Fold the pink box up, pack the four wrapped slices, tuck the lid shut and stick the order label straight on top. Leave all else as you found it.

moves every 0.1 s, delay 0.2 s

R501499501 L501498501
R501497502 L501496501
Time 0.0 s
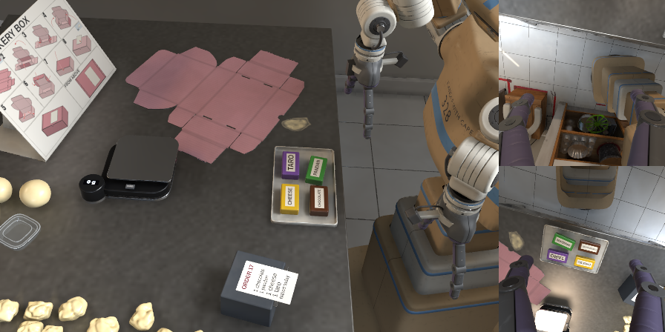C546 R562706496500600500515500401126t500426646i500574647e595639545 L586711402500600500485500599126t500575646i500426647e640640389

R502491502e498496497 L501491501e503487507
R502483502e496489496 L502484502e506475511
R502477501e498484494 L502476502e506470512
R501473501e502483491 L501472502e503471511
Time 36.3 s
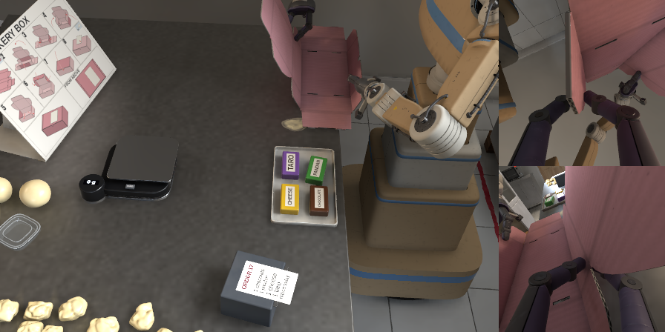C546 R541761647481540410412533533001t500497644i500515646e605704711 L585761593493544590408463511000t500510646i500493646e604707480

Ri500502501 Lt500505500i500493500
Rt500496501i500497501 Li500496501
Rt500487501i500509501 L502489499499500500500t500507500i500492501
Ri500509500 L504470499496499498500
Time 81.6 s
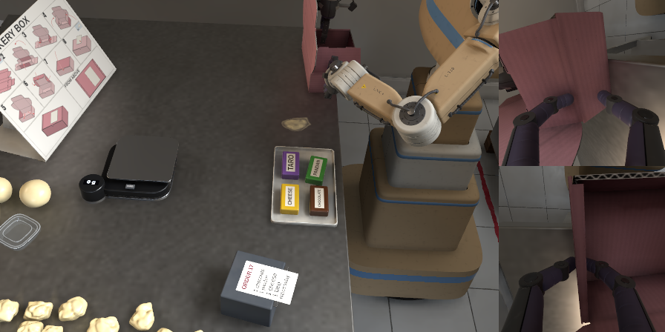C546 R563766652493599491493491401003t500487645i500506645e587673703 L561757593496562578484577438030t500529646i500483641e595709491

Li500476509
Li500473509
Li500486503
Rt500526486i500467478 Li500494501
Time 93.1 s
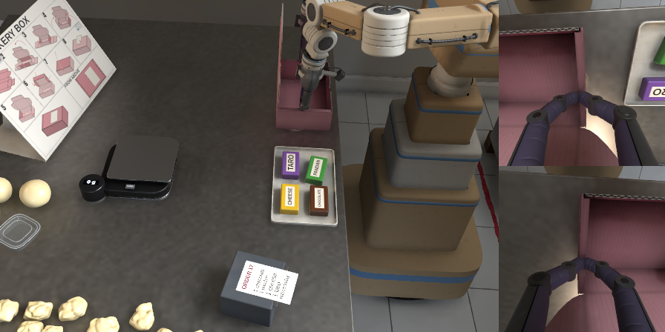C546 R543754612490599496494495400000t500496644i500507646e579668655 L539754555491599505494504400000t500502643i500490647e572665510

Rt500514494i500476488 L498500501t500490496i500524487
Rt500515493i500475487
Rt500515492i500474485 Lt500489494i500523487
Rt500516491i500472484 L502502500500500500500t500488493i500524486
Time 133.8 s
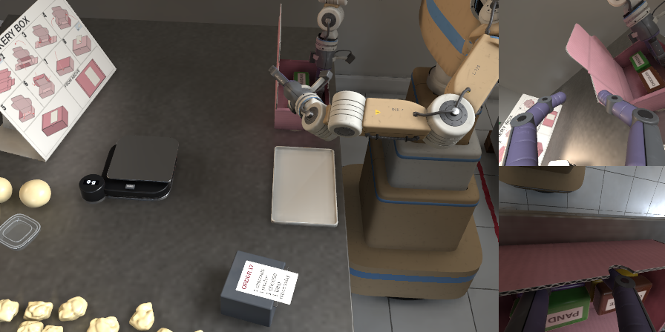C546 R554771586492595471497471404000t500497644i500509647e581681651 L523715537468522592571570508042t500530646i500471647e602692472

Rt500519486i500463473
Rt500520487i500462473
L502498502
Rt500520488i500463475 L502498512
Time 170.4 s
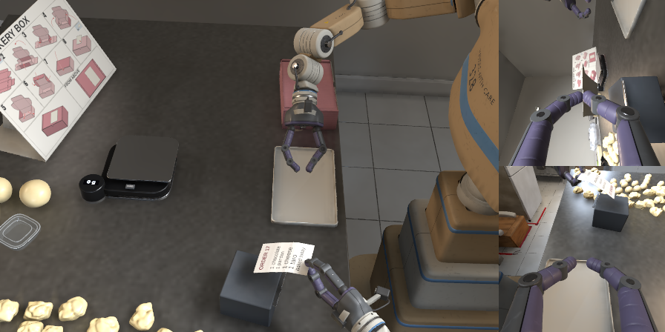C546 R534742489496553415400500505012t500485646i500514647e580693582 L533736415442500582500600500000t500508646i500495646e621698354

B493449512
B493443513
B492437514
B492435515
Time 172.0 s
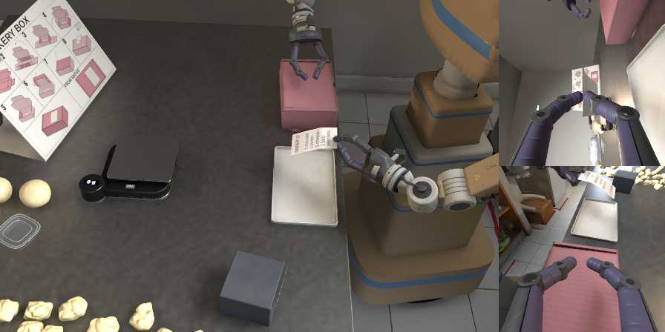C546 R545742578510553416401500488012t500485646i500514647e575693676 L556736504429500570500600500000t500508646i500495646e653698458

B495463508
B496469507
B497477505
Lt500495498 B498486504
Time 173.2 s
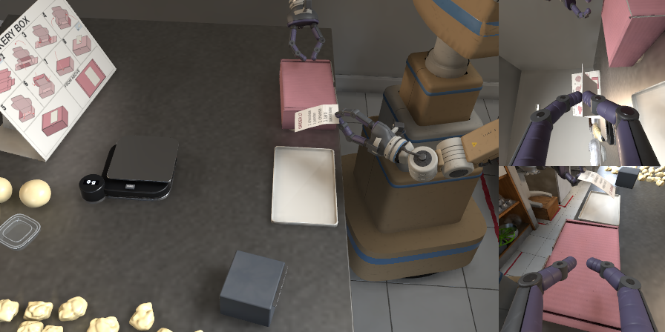C546 R545742597513553416401500485012t500485646i500514647e571693698 L559737525426500567500600500000t500508646i500494646e658698485

R495499509500507500500t500498500i500502500 L497501553499498495500
R496500509500507500500 L498501552499498495500
R496499509500506500500t500498500i500502500 L498500551500499496500
R495499509500506500500t500499500 L497501552500499495500
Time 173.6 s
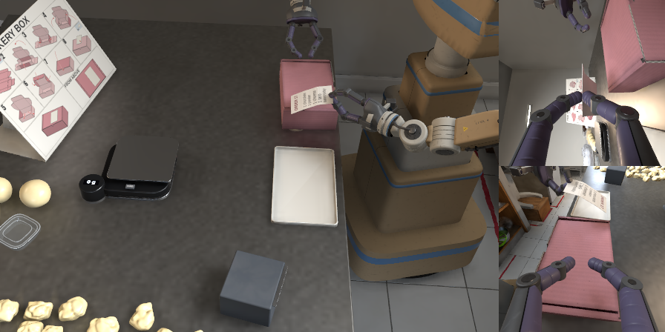C546 R543743600505553416400500494017t500483646i500516647e572695703 L557738547425506566507600500000t500508646i500494646e657701486

R495500509500506500500t500498500i500502500 L497501553500498495500e482519515
R496500509499506500500t500499500 L498501553500498495500
R496500509499506500500 L498500548499499496500
R498499505500504501500 L499500529
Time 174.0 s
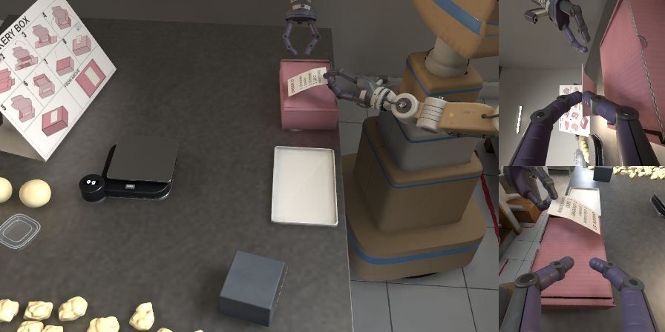C546 R540743604497553415400500503020t500481646i500518647e574697708 L556739569424511564514599500000t500508646i500494646e652708491

L500499511500500499500
R501498500500500500500 L501499501
hold
hold
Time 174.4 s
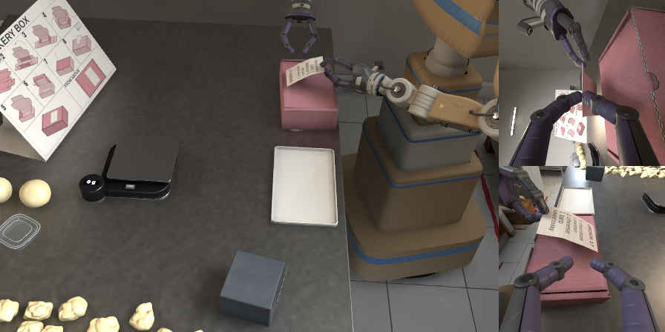C546 R539743606493553415400500508021t500481646i500519647e576698710 L556739580424513563517599500000t500508646i500494646e647714497

hold
hold
L501499500
hold
L501499500
L501499500
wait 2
L502501501500500493500
L502503501500500485500
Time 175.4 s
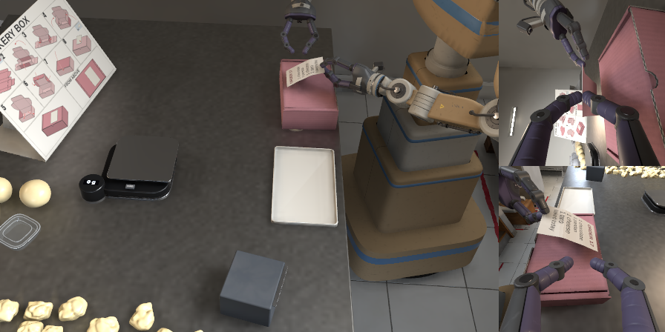C546 R539743606493553415400500508021t500481646i500519647e576698710 L556740579424513563517598500000t500508646i500494646e647714496

L502504501500500482500
R501499501 L503505500500500482500
L503506500500500483500
L503508501500500482500
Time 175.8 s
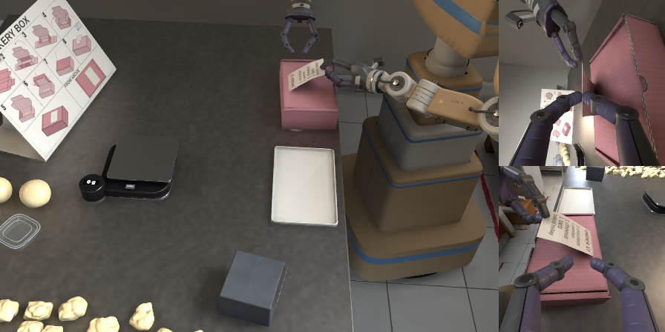C546 R539743606493553415400500508021t500481646i500519647e576698710 L556742579427527563534594500000t500508646i500494646e645711495

L502509501499501482500
L501508501499501482500
L500507500500500482500
L501506500500500483500
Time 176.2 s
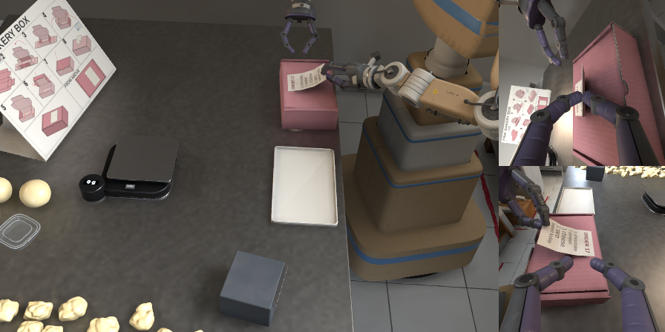C546 R539743606493553415400500508021t500481646i500519647e576698710 L557746579437544563557582500000t500508646i500494646e639706494

L501503500499500489500
hold
hold
R504505482
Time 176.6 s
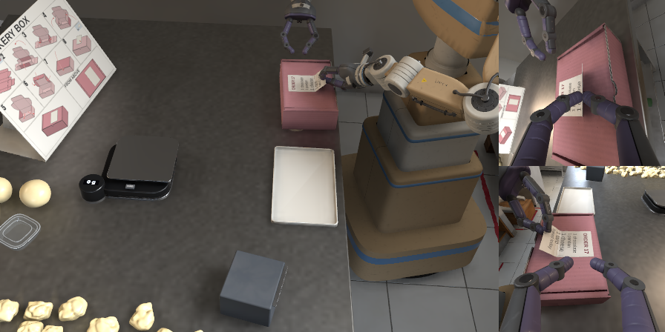C546 R539743606493553415400500508021t500481646i500519647e576698710 L557749579448558563574567500000t500508646i500494646e632703495

R505513465
R504518464
R503519474
R502521487
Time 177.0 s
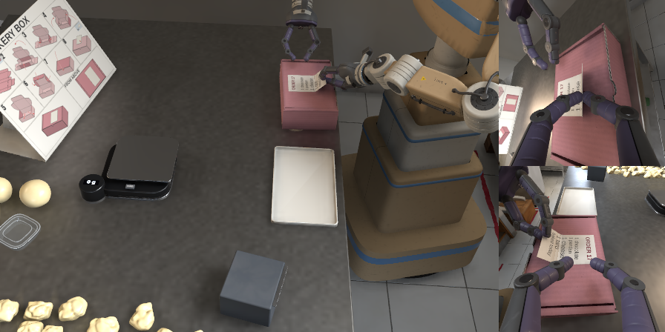C546 R540746598494553415400500507021t500481646i500519647e575700704 L557749579448558563574567499000t500508646i500494646e632703495

R502520497
R501503501
R501491501e496493500
R501489490e495492491
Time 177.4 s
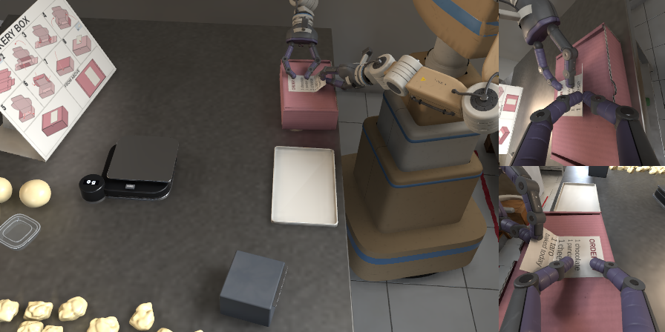C546 R540754591494552415400500508021t500481646i500518646e576704695 L557749579448558563574567499000t500508646i500494646e632703495

R501494481e497496481
R502505485
R501512495
R501511501
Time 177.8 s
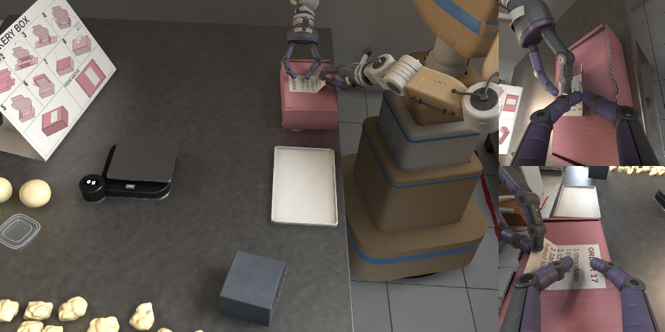C546 R540752586494553415400500508021t500481646i500519646e574703692 L557749579448558563574567499000t500508646i500494646e632703495

R502509503 Lt500496498i500503499
R502509503i500502501 Lt500499500i500501500
Lt500501500i500499500
Ri500503502 Lt500504500i500497500
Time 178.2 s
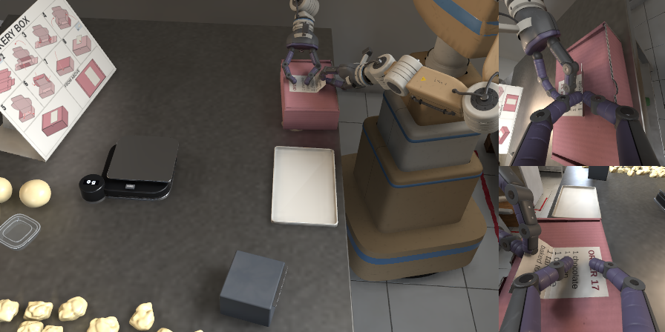C546 R540755585493551415400499508020t500481646i500517646e575704690 L557749579448558563574567499000t500508646i500494647e632703495

Lt500505500i500495500
Ri500504502 Lt500508500i500492500
Lt500508500
Ri500505503 Lt500507500
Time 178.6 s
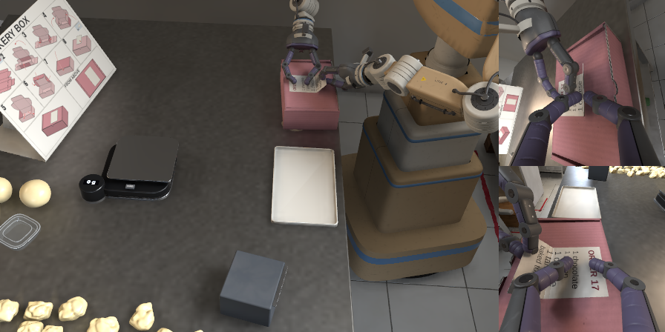C546 R540755585493551414400499508020t500480646i500517645e575704689 L557749579448558563574567499002t500511646i500492647e632703495

Lt500505500
hold
Ri500506503 Lt500501500
Lt500499500
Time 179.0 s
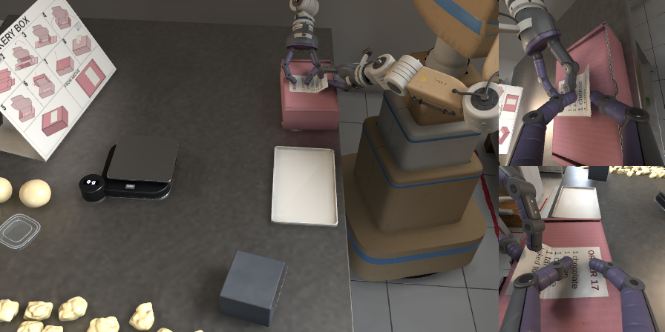C546 R540755585493551414400499508020t500480646i500517646e575704690 L557749579448558563574567499017t500519646i500486647e632703495

Ri500507503
Lt500498501
Ri500508503 L502499500t500497500
L503499500t500497500
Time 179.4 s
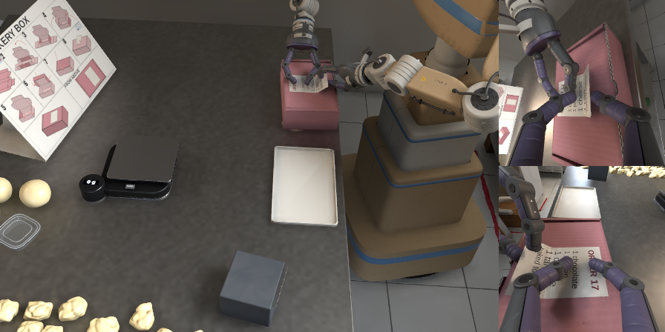C546 R540754585493551414400499508020t500480646i500517646e575704690 L557749579448558563574567499018t500519646i500485647e632703495

Ri500509504 L504498500
L504498500
Rt500501500i500510504 L504498500t500499500
L504498501
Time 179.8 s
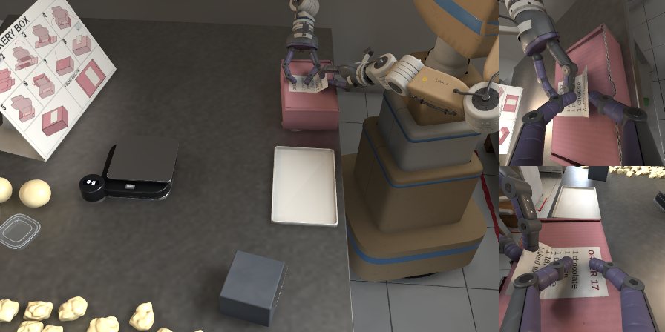C546 R540754585493551414400499508020t500480646i500517646e575704690 L558749579448558563574567499015t500516646i500485647e632703495

L504499501
Ri500511504 L504499500
L505499500
Ri500512504 L505499500e501497497
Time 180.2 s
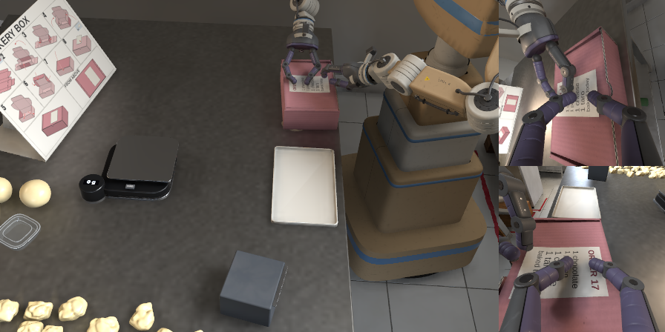C546 R540754585493551414400499508020t500481646i500517646e575704690 L560749579448558563574567499014t500516646i500485647e633702494

L506499501
L506498501
Ri500513504 L504499500
L502499500
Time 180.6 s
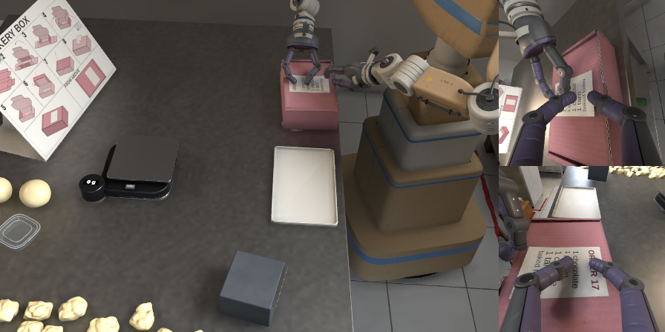C546 R540754585493551414400499508020t500481646i500517646e575704690 L562749579448558563574567499014t500516646i500485647e634702493

hold
Ri500514504
R502508502 L501498499t500504500i500496500
R502499502t500499500 L503492490
R502490500t500499500i500514504 L504486481t500505500i500494500
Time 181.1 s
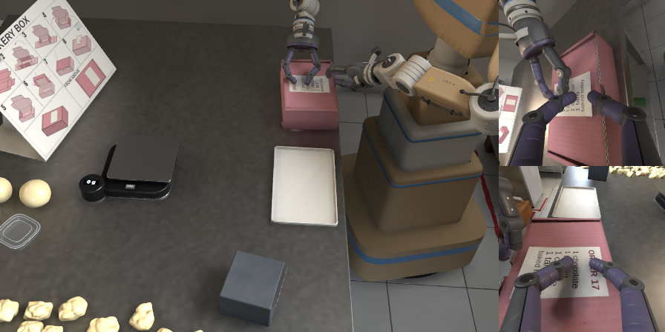C546 R540754585493551414400499508020t500481646i500517646e575704690 L563749579448558563574567499014t500516646i500485647e635702493

R500489490 L504483476t500505500i500495500
R502494481i500498499 L505483476t500505500i500494500
R502508486i500491497 L504485475t500506500i500494500
R502516496i500489497 L501487474t500505500i500494500
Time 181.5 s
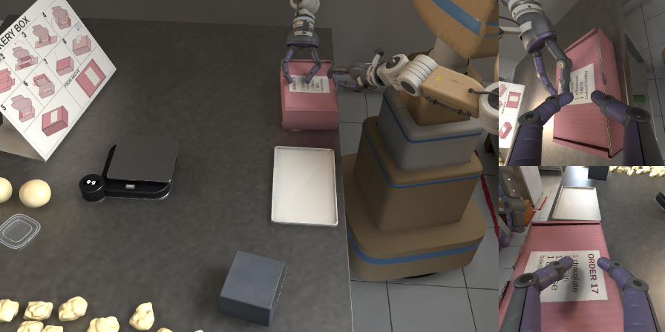C546 R540752583493553415400500508033t500480646i500530650e574703688 L564744572448558563574567499024t500521646i500480647e639697488

R501502502 L499489474t500507500i500493500
R506491503i500493499 L498490474t500505500
R521489502i500493498e499499511 L498490473t500507500i500493500
R534495501i500497499 L498490474
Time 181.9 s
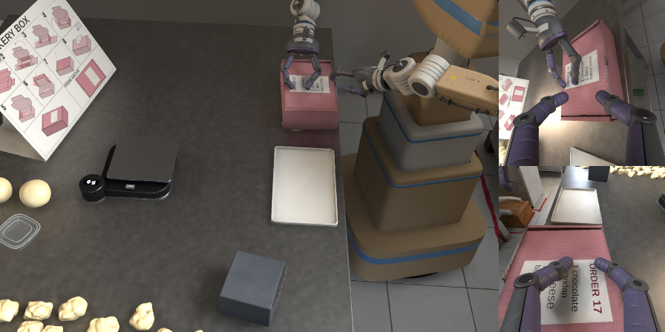C546 R540754579493552415400499508027t500480646i500524648e575704684 L564739560448558563574567499038t500528646i500473647e645690484

R527508502i500500499 L499490474t500507500i500492500
R510516502i500501500 L499491475
R502503501 L499494485
R501489504 L500497496
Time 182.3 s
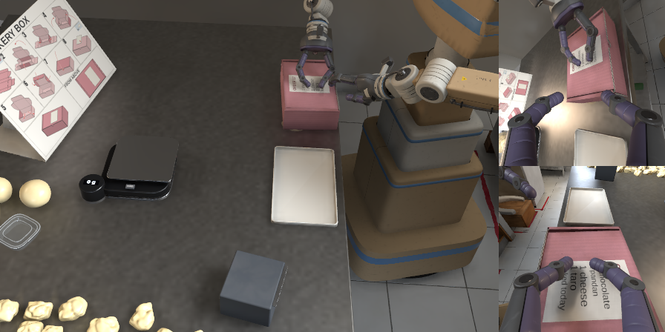C546 R550754579493553416400500508021t500480646i500518646e576706689 L563735548448558563574567499052t500535646i500467647e649685481

R500487513i500501501 L500498501500500500500
R500494521 L501498502
R501508517
R501516507
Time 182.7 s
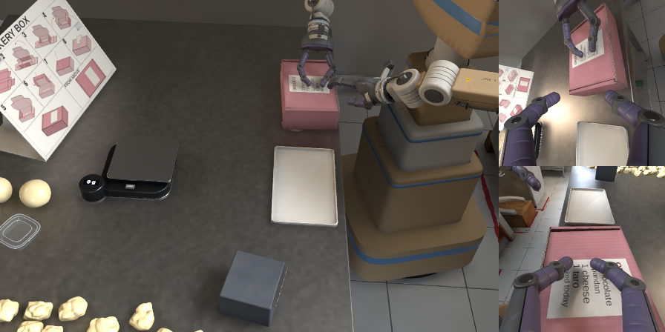C546 R550752581493553416400500508022t500480646i500519646e576706691 L562734544448558563574567499059t500538646i500462647e650683480

R501503501
R502489503e495492503
R501487512
R501495522
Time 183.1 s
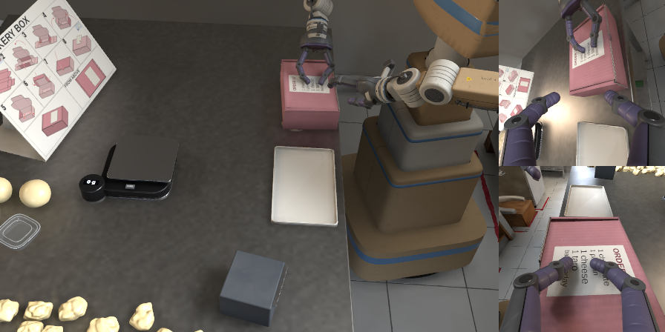C546 R550755585493553415400500508022t500480646i500519646e578708695 L563734544448558563574567499059t500538646i500462647e651683480

R501509517
R501518506
R501514501
hold
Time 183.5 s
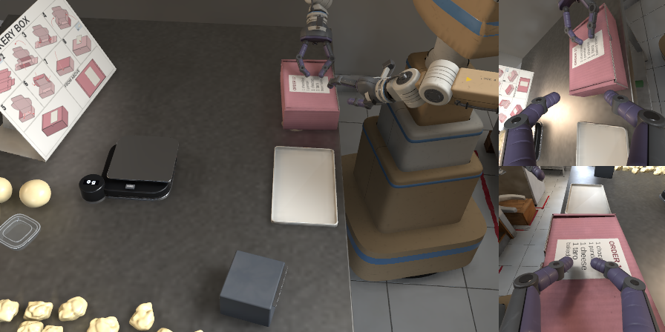C546 R550755591493553415400500508022t500480646i500519646e578707700 L563734544448558563574567499059t500538646i500462647e651683480

hold
hold
Rt500501500
Ri500502502
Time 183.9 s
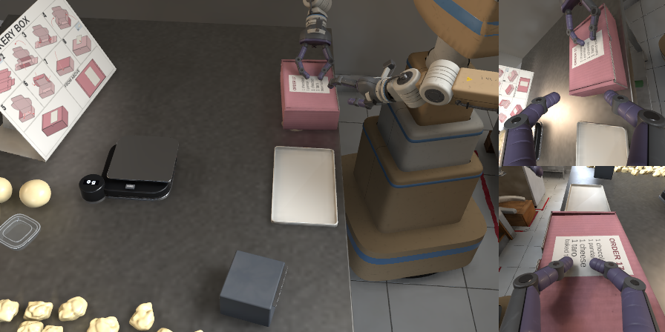C546 R550755591493551414400499508021t500480646i500518646e578708700 L563734544448558563574567499059t500538646i500462647e650684480

hold
L500499502
Ri500503502
hold
Ri500504503
hold
R503503501t500502500
R503493501i500505503
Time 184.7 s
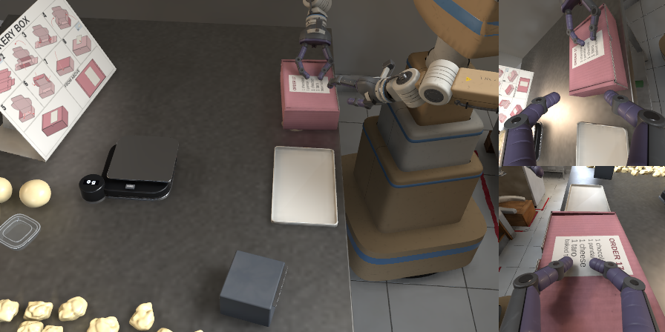C546 R550755591493551414400499508021t500480646i500517646e578708700 L562734544448558563574567499059t500538646i500462647e650684481

R501479509t500493500i500513502
R497466522i500510500
R497463533t500490500i500508498e495477530
R496461536t500490500i500506498
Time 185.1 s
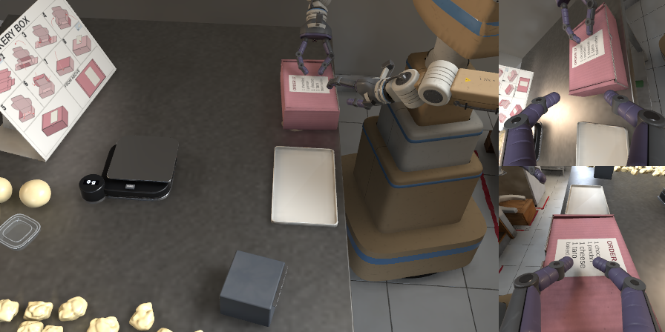C546 R550748595493553416400500508034t500476646i500527649e577704705 L562734544448558563574567499059t500538646i500462647e650684480

R497470528t500493500 L501498501
R499484514
R500495504
hold
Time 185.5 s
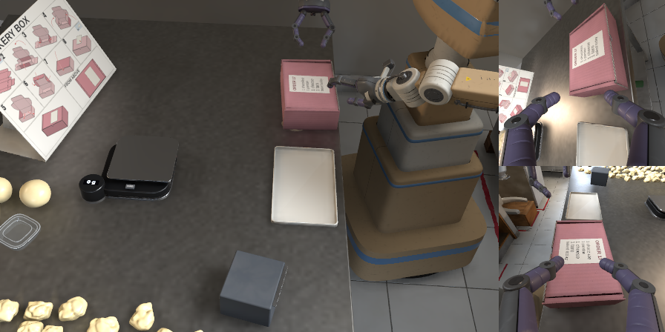C546 R548736606493553416400500508048t500467646i500532647e577697715 L562734544448558563574567499059t500538646i500462647e650684480

hold
hold
hold
hold
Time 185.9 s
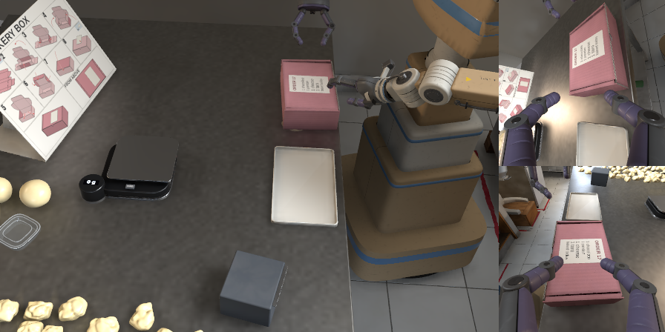C546 R548736606493553415400500508049t500467646i500533647e577697715 L562734544448558563574567499059t500538646i500462647e650684480

hold
hold
hold
hold
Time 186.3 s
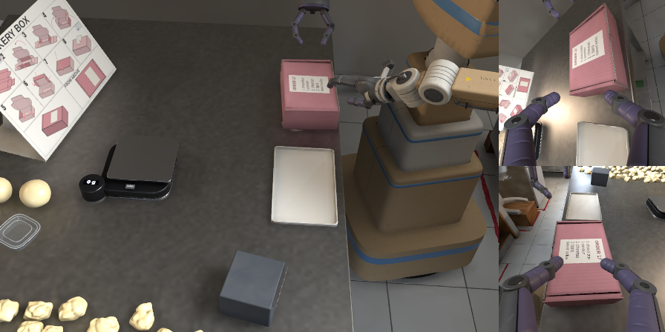C546 R548736606493553415400500508049t500467646i500533647e577697715 L562734544448558563574567499059t500538646i500462647e650684480

hold
hold
hold
hold
